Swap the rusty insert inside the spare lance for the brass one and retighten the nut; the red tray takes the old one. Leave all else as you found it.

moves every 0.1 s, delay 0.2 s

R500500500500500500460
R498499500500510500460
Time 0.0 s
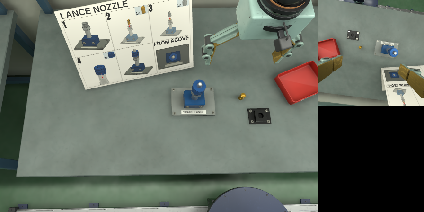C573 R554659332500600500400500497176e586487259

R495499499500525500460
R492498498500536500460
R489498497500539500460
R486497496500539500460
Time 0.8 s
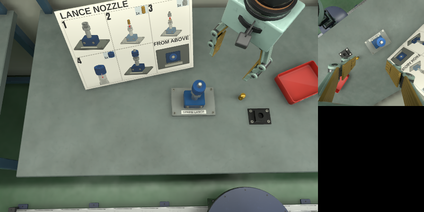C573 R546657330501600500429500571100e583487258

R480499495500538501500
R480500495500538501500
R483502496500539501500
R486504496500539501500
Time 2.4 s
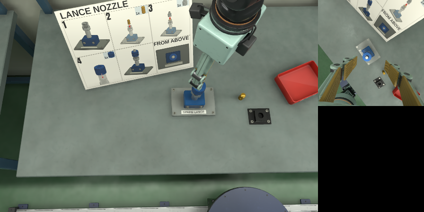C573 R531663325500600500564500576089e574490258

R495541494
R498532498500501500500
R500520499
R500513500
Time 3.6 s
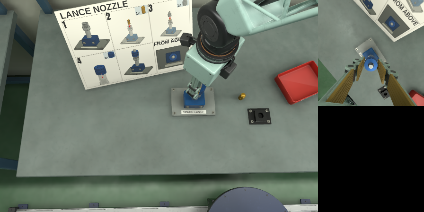C573 R528685323500600500566500575041e564500271

hold
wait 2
R500500500500482500500
R500500500500465500500
R500500500500458500500
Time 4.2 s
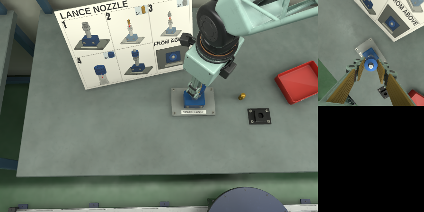C573 R528685323500600500564500577040e563500271

R500500500500458500500
R500500500500457500500
R500500500500457500500
R500500500500458500500
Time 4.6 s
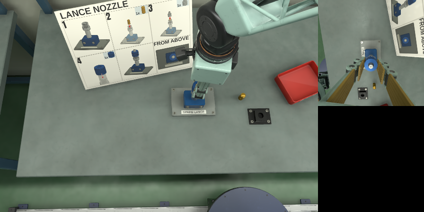C573 R528685322500600500508500600040e563500270

R500500500500458500500
R500500500500458500500
R500500500500457500500
R500500500500457500500
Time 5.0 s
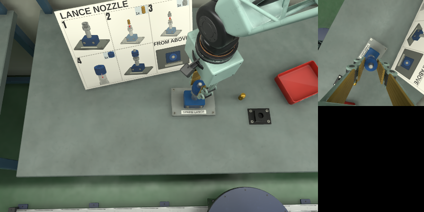C573 R528685322500600500449500586040e563500270

R500500501500457500500
R500500501500458500500
R500500501500458500500
R500500501500458500500
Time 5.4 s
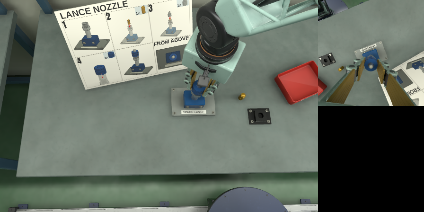C573 R528684322500600500408500539040e563500270

R500500501500457500500
R499500501500457500500
R499500501500458500500
R499500501500458500500
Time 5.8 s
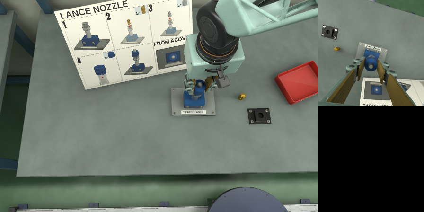C573 R528684322500600500402500478040e563500270

R500500501500457500500
R499500501500457500500
R499500501500457500500
R499500501500458500500
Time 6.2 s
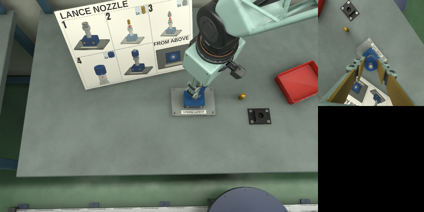C573 R528684322500600500434500425040e563500270

R499500500500458500500
R499500500500457500500
R499500500500457500500
R499500500500458500500
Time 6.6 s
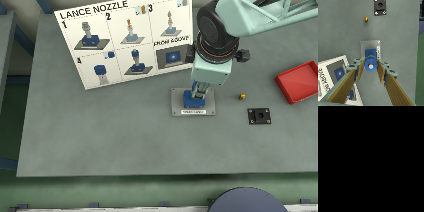C573 R528684322500600500498500400040e563500270

R499500500500458500500
R499500500500457500500
R499500500500457500500
R499500500500458500500
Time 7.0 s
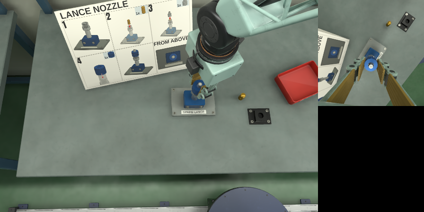C573 R528684322500600500550500413040e563500270

R499500500500458500500
R499500500500458500500
R499500500500457500500
R499500500500457500500
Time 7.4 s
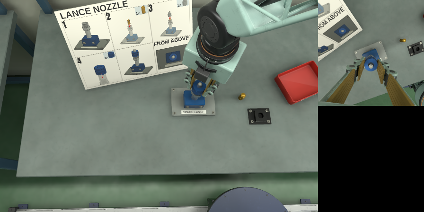C573 R528684323500600500591500459040e564500270

R499500500500458500500
R499500500500466500500
R499500500500478500510
R499500500500489500500
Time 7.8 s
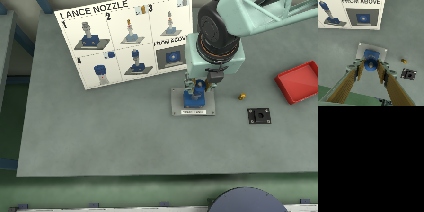C573 R528684323500600500598500519040e564500270

hold
hold
hold
R501500500500511500500
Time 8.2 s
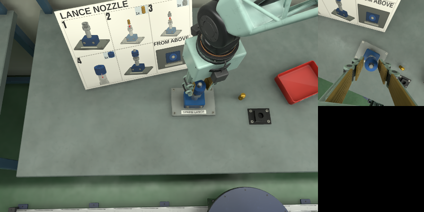C573 R528684323500600500594500533050e564500270

R501500500500527500500
R500500500500538500500
R499500500500541500500
R500500500500542500500
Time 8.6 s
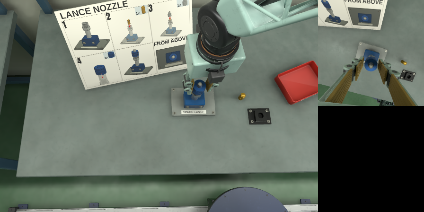C573 R528684323500600500600500509050e564500270

R500500500500542500500
R500500500500541500500
R500500500500541500500
R500500500499541500500
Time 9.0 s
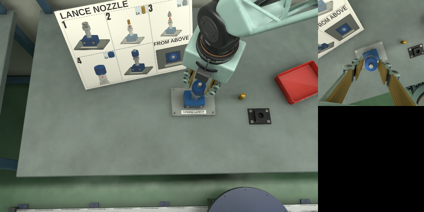C573 R528684323500600500586500450050e564500270

R500500500499541500500
R500500500500541500500
R500500499500541500500
R500500500500541500500
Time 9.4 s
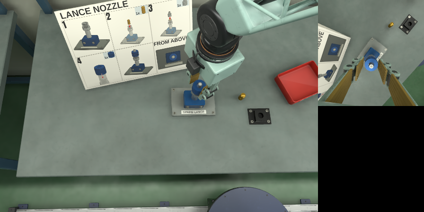C573 R528684323500600500542500409050e564500270

R500500500500541500500
R500500500500542500500
R500500500500541500500
R500500500500541500500
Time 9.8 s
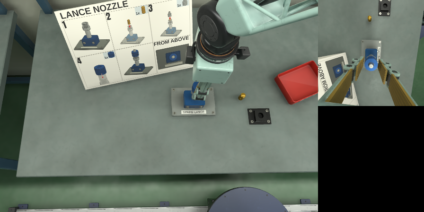C573 R528684322500600500483500401050e564500270

R500500500500541500500
R500500500500541500500
R500500500500541500500
R500500500500541500500
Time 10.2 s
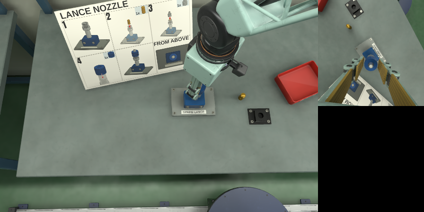C573 R528684322500600500430500429050e564500270

R500500500500541500500
R500501500500542500500
R500500500500542500500
R500500500500541500500
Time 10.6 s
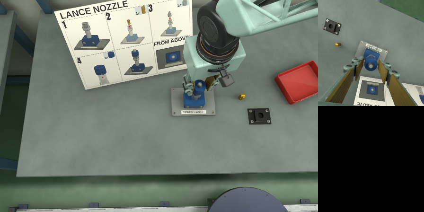C573 R528684323500600500402500481050e564500270

R500500500500541500500
R500500500500541500500
R500500500500541500500
R500500500500541500500
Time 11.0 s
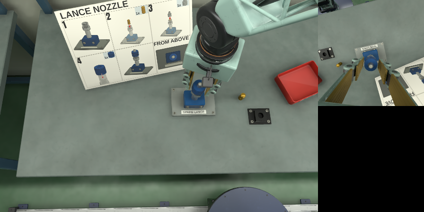C573 R528684322500600500409500541050e563500270

R500500500500541500500
R500500500500541500500
R500500500500541501500
R500500500500537501500
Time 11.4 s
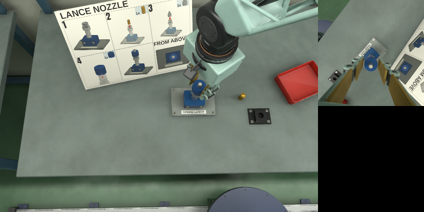C573 R528684322500600500448500586050e563500270

R500499500500523500500
hold
hold
hold
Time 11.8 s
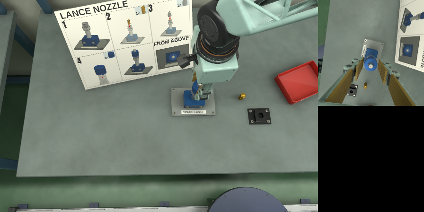C573 R528684323500600500489500599050e564500270

R500501500500500500479
hold
hold
R500500500
hold
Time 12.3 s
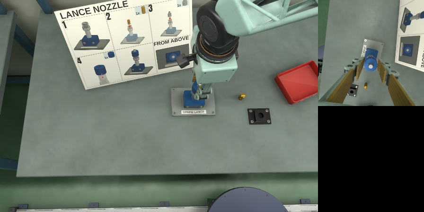C573 R528684322500600500489500599041e563500270

hold
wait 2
R500500500500496500500
R500500500500481500500
R500500500500465500500
